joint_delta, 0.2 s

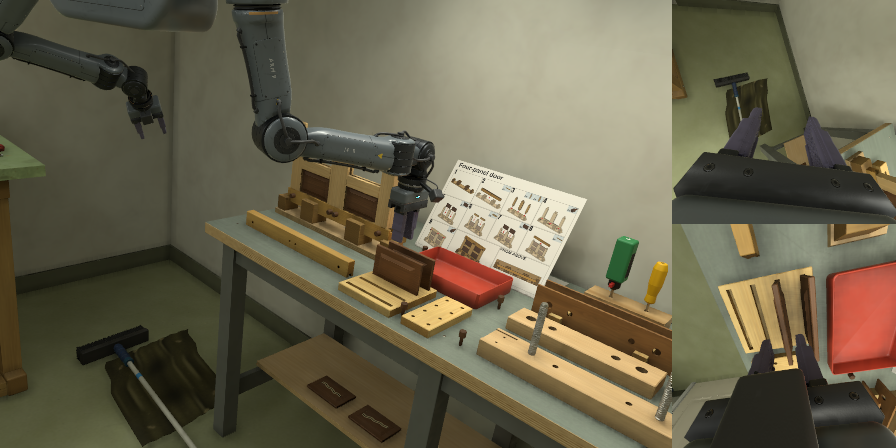R joints 6 5 38 81 -24 -88 -88, 393 -492 957, 0 0 -100, 95 -30 0, 31. L joints -12 48 -18 109 -9 -56 -79, 454 395 1038, 57 23 -79, 68 -67 30, 58. Torso joints 776. Base. Camera -887 -911 1452, 85 40 -34, 46 -88 12

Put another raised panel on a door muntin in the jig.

R499501497498501503502500
